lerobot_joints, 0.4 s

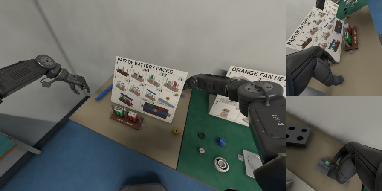R joints 82 36 -117 53 102 -25 47, 686 -283 33, 1 41 -91, 93 -35 -14, 0, tips 15 28 90, 16 45 92, 6 37 59, -9 33 52, -18 33 47. L joints 89 49 -100 61 132 -70 -80, 585 297 156, 0 0 -100, -15 99 0, 25, tips 13 -14 104, 13 -66 105, 5 -37 62, -9 -33 55, -18 -33 50. Torso joints 730. Base. Camera 135 -4 599, 67 -4 -74, -7 -100 0
{"right_j1.pos": 82.0, "right_j2.pos": 36.2, "right_j3.pos": -117.2, "right_j4.pos": 53.1, "right_j5.pos": 101.7, "right_j6.pos": -25.1, "right_j7.pos": 46.7, "right_grip.pos": 1, "right_thumb_x.pos": 14.8, "right_thumb_y.pos": 27.9, "right_thumb_z.pos": 90.5, "right_index_x.pos": 15.5, "right_index_y.pos": 45.4, "right_index_z.pos": 92.2, "right_middle_x.pos": 5.8, "right_middle_y.pos": 36.5, "right_middle_z.pos": 58.9, "right_ring_x.pos": -8.6, "right_ring_y.pos": 33.5, "right_ring_z.pos": 52.1, "right_little_x.pos": -18.0, "right_little_y.pos": 32.9, "right_little_z.pos": 47.5, "left_j1.pos": 89.2, "left_j2.pos": 49.3, "left_j3.pos": -100.3, "left_j4.pos": 61.2, "left_j5.pos": 131.9, "left_j6.pos": -70.0, "left_j7.pos": -79.9, "left_grip.pos": 31, "left_thumb_x.pos": 12.8, "left_thumb_y.pos": -13.5, "left_thumb_z.pos": 104.1, "left_index_x.pos": 12.6, "left_index_y.pos": -65.6, "left_index_z.pos": 105.2, "left_middle_x.pos": 5.4, "left_middle_y.pos": -36.9, "left_middle_z.pos": 62.4, "left_ring_x.pos": -8.5, "left_ring_y.pos": -33.4, "left_ring_z.pos": 55.2, "left_little_x.pos": -17.7, "left_little_y.pos": -32.6, "left_little_z.pos": 49.9, "t1.pos": 730.1, "forward.pos": 0.0, "left.pos": 0.0, "turn_left.pos": 0.0}

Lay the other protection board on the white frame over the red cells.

{"right_j1.pos": 89.6, "right_j2.pos": 53.4, "right_j3.pos": -119.2, "right_j4.pos": 71.5, "right_j5.pos": 98.2, "right_j6.pos": -26.4, "right_j7.pos": 44.4, "right_grip.pos": 1, "right_thumb_x.pos": 15.3, "right_thumb_y.pos": 31.0, "right_thumb_z.pos": 89.2, "right_index_x.pos": 15.7, "right_index_y.pos": 41.9, "right_index_z.pos": 90.5, "right_middle_x.pos": 5.8, "right_middle_y.pos": 36.5, "right_middle_z.pos": 56.7, "right_ring_x.pos": -8.6, "right_ring_y.pos": 34.5, "right_ring_z.pos": 50.6, "right_little_x.pos": -17.1, "right_little_y.pos": 33.9, "right_little_z.pos": 45.1, "left_j1.pos": 89.1, "left_j2.pos": 49.3, "left_j3.pos": -100.3, "left_j4.pos": 61.2, "left_j5.pos": 131.9, "left_j6.pos": -69.9, "left_j7.pos": -79.9, "left_grip.pos": 31, "left_thumb_x.pos": 12.8, "left_thumb_y.pos": -13.3, "left_thumb_z.pos": 104.1, "left_index_x.pos": 12.6, "left_index_y.pos": -65.7, "left_index_z.pos": 105.2, "left_middle_x.pos": 4.7, "left_middle_y.pos": -37.1, "left_middle_z.pos": 62.3, "left_ring_x.pos": -8.6, "left_ring_y.pos": -33.4, "left_ring_z.pos": 55.3, "left_little_x.pos": -18.1, "left_little_y.pos": -32.7, "left_little_z.pos": 49.2, "t1.pos": 731.0, "forward.pos": 0.0, "left.pos": 0.0, "turn_left.pos": 0.0}
